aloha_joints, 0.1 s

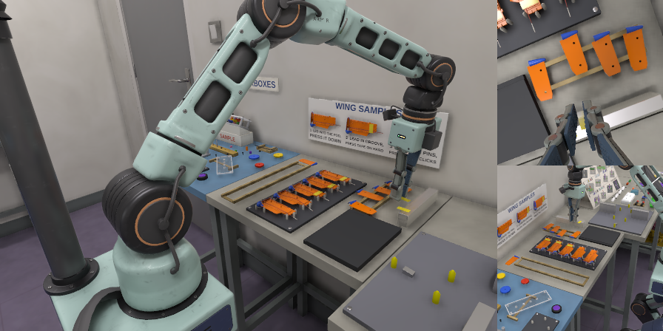R joints 4 39 -22 79 22 67 -113, 584 -143 55, 2 11 -99, 99 -13 0, 12. Torso joints 208. Base. Camera -116 -423 423, 59 71 -38, 75 -66 -7
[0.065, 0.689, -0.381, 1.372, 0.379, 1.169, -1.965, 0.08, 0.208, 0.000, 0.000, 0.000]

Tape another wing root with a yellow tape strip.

[0.012, 0.635, -0.407, 1.467, 0.399, 1.121, -1.822, 0.07, 0.208, 0.000, 0.000, 0.000]
